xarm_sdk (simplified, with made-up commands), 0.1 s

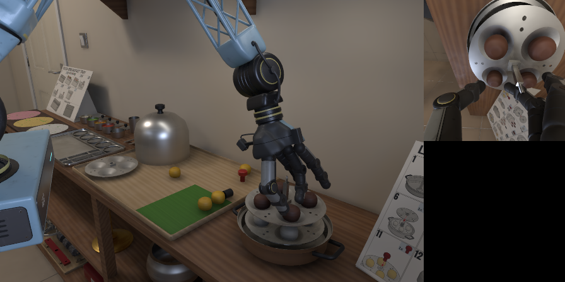R 651 -63 963, 14 -33 -93, 91 41 0, 39, tips 0 -31 176, 30 104 172, 0 31 178, -30 104 172. Camera 260 -597 1328, 34 88 -34, 93 -37 -1
arm.set_servo_cartesian([650.6, -63.3, 963.0, -179.8, 21.0, 114.2])
arm.set_gripper_position(215)
arm.move_thumb(0.0, -30.8, 175.9)
arm.move_index(30.3, 104.4, 171.6)
arm.move_middle(0.0, 31.0, 178.0)
arm.move_ring(-30.3, 104.1, 171.8)

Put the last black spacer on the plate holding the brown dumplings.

arm.set_servo_cartesian([662.3, -46.6, 1000.9, -179.9, 22.2, 119.2])
arm.set_gripper_position(254)
arm.move_thumb(0.0, -35.1, 175.9)
arm.move_index(30.3, 120.4, 160.6)
arm.move_middle(0.0, 34.3, 177.9)
arm.move_ring(-30.3, 120.1, 160.8)
